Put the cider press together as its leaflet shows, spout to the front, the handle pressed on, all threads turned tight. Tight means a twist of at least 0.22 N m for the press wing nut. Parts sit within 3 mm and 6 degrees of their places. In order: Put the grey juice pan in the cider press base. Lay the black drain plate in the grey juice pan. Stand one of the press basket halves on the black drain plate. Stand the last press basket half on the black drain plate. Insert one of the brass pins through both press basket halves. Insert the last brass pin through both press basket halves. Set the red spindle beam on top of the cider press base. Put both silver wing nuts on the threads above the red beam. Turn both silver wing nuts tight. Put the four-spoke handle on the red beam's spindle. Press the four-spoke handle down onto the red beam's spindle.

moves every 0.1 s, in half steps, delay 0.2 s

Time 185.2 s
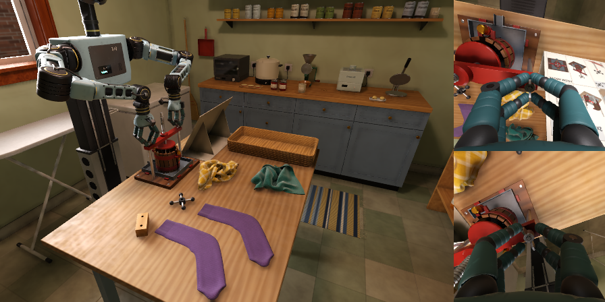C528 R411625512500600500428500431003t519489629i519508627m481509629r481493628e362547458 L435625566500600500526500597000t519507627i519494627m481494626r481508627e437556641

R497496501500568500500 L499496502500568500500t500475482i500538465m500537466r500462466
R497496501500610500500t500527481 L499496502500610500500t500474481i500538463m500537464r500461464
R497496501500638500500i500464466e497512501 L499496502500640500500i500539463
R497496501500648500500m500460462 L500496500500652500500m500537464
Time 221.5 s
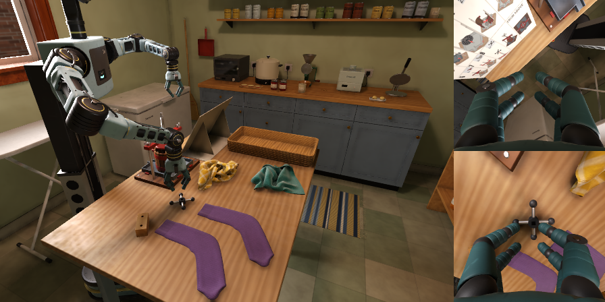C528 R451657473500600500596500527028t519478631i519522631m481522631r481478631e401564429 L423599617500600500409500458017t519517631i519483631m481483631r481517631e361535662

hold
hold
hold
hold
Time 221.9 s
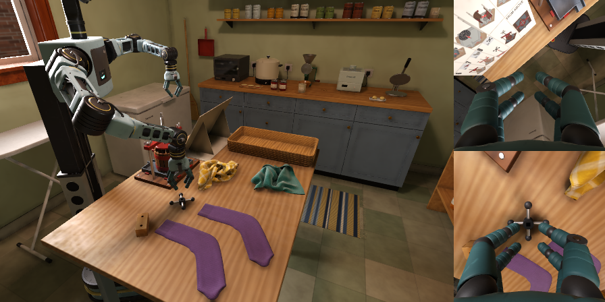C528 R452657474500600500596500528028t519478631i519522631m481522631r481478631e403564429 L422599618500600500410500457017t519517631i519483631m481483631r481517631e360535662

hold
hold
hold
hold
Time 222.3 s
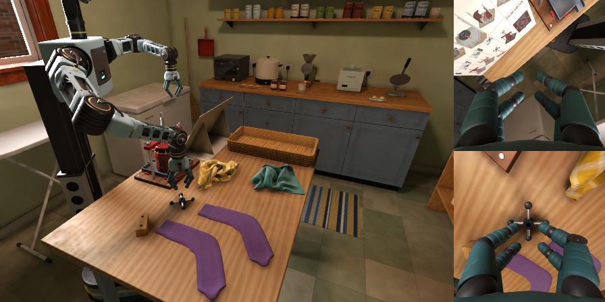C528 R452657474500600500596500528028t519478631i519522631m481522631r481478631e403564429 L422599618500600500410500457017t519517631i519483631m481483631r481517631e360535662

R496520494
R497538488
R495538487
R498524490
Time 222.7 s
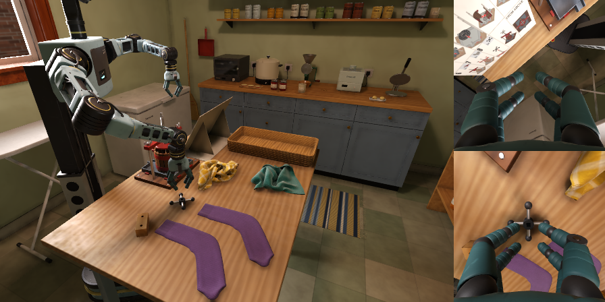C528 R452660473500600500596500528028t519478631i519522631m481522631r481478631e403565429 L422599618500600500410500457017t519517631i519483631m481483631r481517631e360535662

hold
hold
hold
hold
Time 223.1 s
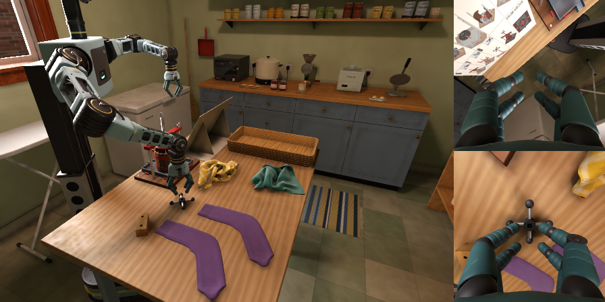C528 R452662472500600500596500528028t519478631i519522631m481522631r481478631e402566430 L422599618500600500410500457017t519517631i519483631m481483631r481517631e360535662

R498516499
R498532499502502501500
R498552499
R500560500
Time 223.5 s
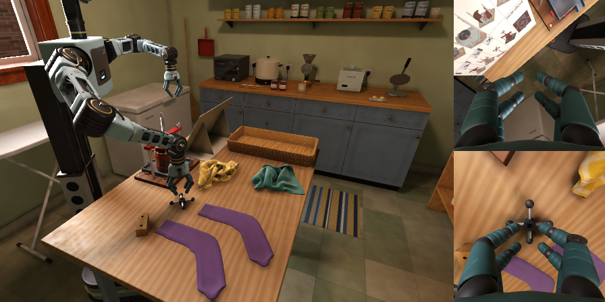C528 R452665472500600500596500528028t519478631i519522631m481522631r481478631e403567431 L422599618500600500410500457017t519517631i519483631m481483631r481517631e360535662

R500560500
R498554499
R497542501
R496532498
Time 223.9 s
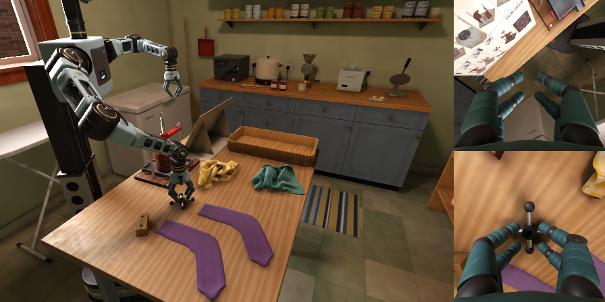C528 R452673472499600500596500528028t519478631i519522631m481522631r481478631e404572435 L422599618500600500410500457017t519517631i519483631m481483631r481517631e360535662

R498520499
R498510499
hold
Rt500505500i500496500m500496500r500505500
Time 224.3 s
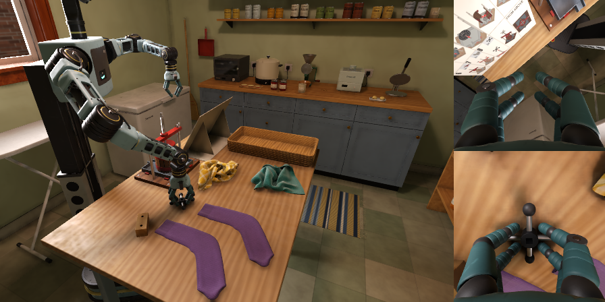C528 R452677472500600500596500528028t519478631i519522631m481522631r481478631e404574437 L422599618500600500410500457017t519517631i519483631m481483631r481517631e360535662

hold
Rt500505500i500496500m500496500r500505500
Rt500505500i500496500m500496500r500505500
Rt500505500i500496500m500496500r500505500
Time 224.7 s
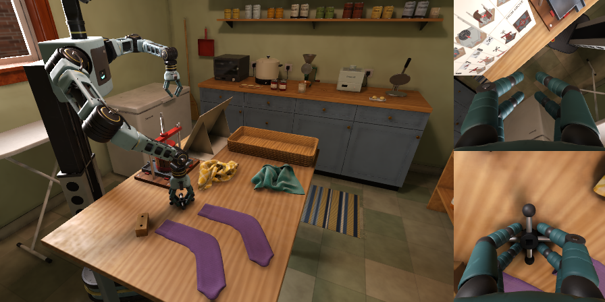C528 R452677472500600500596500528020t519483631i519518631m481519631r481482631e404574437 L422599618500600500410500457017t519517631i519483631m481483631r481517631e360535662

Rt500505500i500496500m500496500r500505500
Rt500505500i500496500m500496500r500505500
Rt500505500i500496500m500496500r500505500
Rt500505500i500496500m500496500r500505500
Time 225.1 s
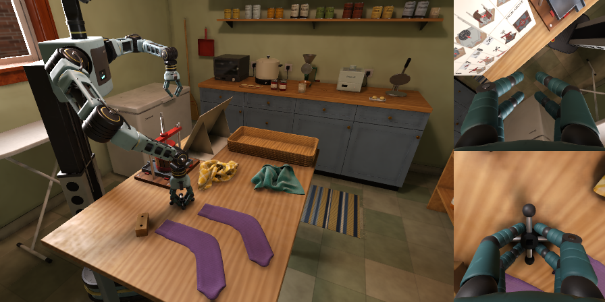C528 R452677472500600500596500528010t519488631i519514631m481514631r481488631e404574437 L422599618500600500410500457017t519517631i519483631m481483631r481517631e360535662

Rt500501500i500501500m500496500r500505500
Rt500502499i500498499m500499499r500502499
Rt500505497i500492497m500493497r500507496
Rt500509495i500485494m500487494r500513493
Rt500511495i500483493m500484493r500516492
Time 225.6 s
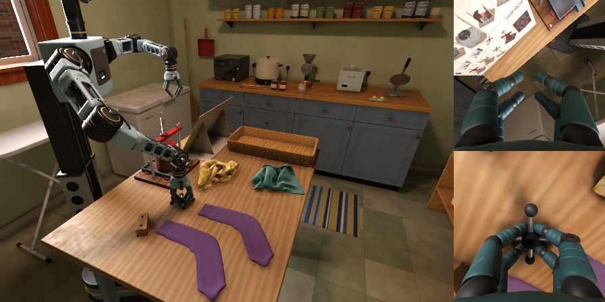C528 R452677472500600500596500528005t519492631i519513631m481512631r481491631e404574437 L422599618500600500410500457017t519517631i519483631m481483631r481517631e360535662

Rt500510496
Ri500484493r500514493
hold
hold
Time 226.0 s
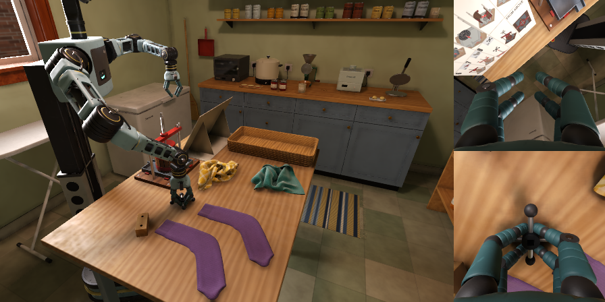C528 R452677472500600500596500528003t519492631i519512631m481511630r481492630e404574437 L422599618500600500410500457017t519517631i519483631m481483631r481517631e360535662

R498480499
R498458499
R498420499500504500500
R497388501500510500500
R493364512500514500500e490436450
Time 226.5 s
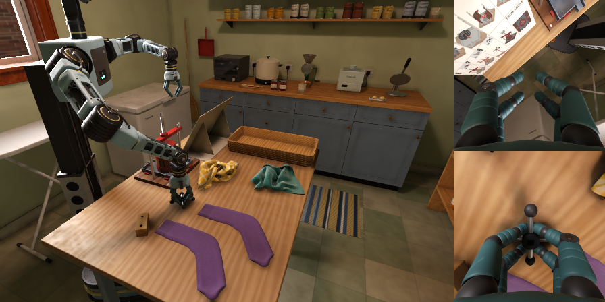C528 R452674472500600500596500528003t519492631i519512631m481511630r481492630e403572434 L422599618500600500410500457017t519517631i519483631m481483631r481517631e360535662

R487356525502518501500
R478360547501522503500
R469370569501526503500
R462380584501528503500
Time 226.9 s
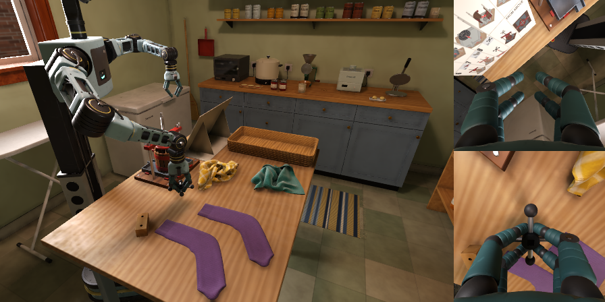C528 R451655474500600501598500521003t519492631i519512631m481511630r481492630e401562427 L422599618500600500410500457017t519517631i519483631m481483631r481517631e360535662

R459384593501528503500
R457388597501530503500
R456388599501530503500
R456390599501530503500e541492532
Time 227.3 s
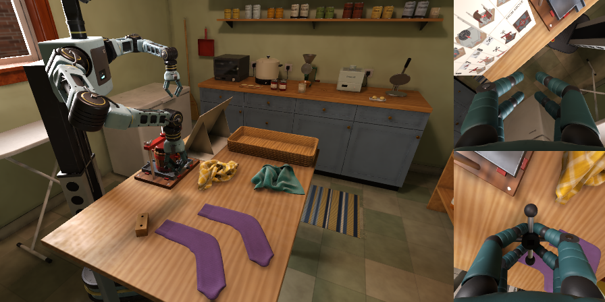C528 R446637486500600501600500507003t519492631i519512631m481511630r481492630e403559427 L422599618500600500410500457017t519517631i519483631m481483631r481517631e360534662

R454390600502530501500e546490539
R455390601502530501500
R456390599502530501500
R456390599501530503500
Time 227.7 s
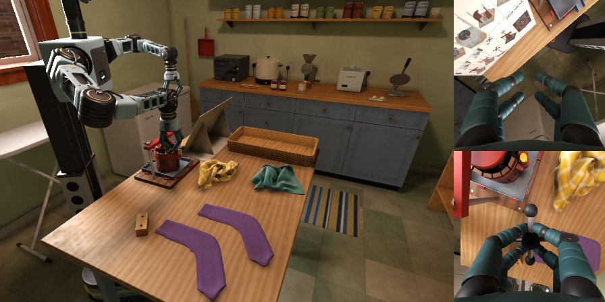C528 R440620502499600502600501491003t519492631i519512631m481511630r481492630e409558432 L422599618500600500410500457017t519517631i519483631m481483631r481517631e360535662

R456390599501530503500
R454390598501528503500
R456392594502528501500e558478589
R460402585502526501500e553458581
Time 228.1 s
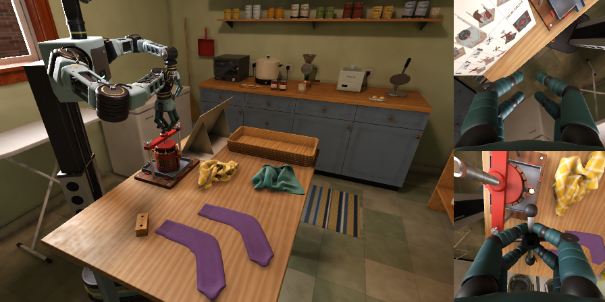C528 R433601519499600503596502473003t519492631i519512631m481511630r481492630e418557443 L422599618500600500410500457017t519517631i519483631m481483631r481517631e360535662

R466420570502522501500e543450568
R476446546
hold
hold
